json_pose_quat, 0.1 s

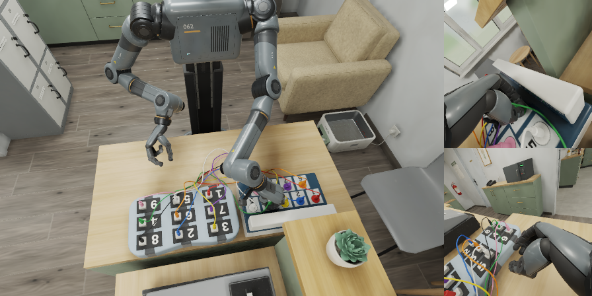R 481 -222 144, 69 32 -65, 30 -94 -15, 24, tips 17 27 124, 25 67 124, 6 67 125, -13 40 67. L 701 137 89, 1 1 -100, -37 -93 -2, 0, tips 16 -40 123, 24 -50 123, 6 -63 124, -14 -42 56. Base. Camera 967 -109 945, -53 12 -84, 18 98 3
{"right": {"position": [0.481, -0.222, 0.144], "rotation": [0.132, -0.902, -0.106, -0.396], "gripper": 0.024, "thumb": [0.017, 0.027, 0.124], "index": [0.025, 0.067, 0.124], "middle": [0.006, 0.067, 0.125], "ring": [-0.013, 0.040, 0.067]}, "left": {"position": [0.701, 0.137, 0.089], "rotation": [0.008, -0.982, 0.187, -0.002], "gripper": 0.000, "thumb": [0.016, -0.040, 0.123], "index": [0.024, -0.050, 0.123], "middle": [0.006, -0.063, 0.124], "ring": [-0.014, -0.042, 0.056]}, "base": [0.000, 0.000, 0.000]}

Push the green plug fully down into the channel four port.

{"right": {"position": [0.482, -0.222, 0.144], "rotation": [0.132, -0.903, -0.106, -0.396], "gripper": 0.023}, "left": {"position": [0.700, 0.139, 0.089], "rotation": [0.004, -0.982, 0.186, 0.000], "gripper": 0.002, "thumb": [0.016, -0.039, 0.122], "index": [0.024, -0.052, 0.123], "middle": [0.006, -0.064, 0.124], "ring": [-0.013, -0.042, 0.057]}}
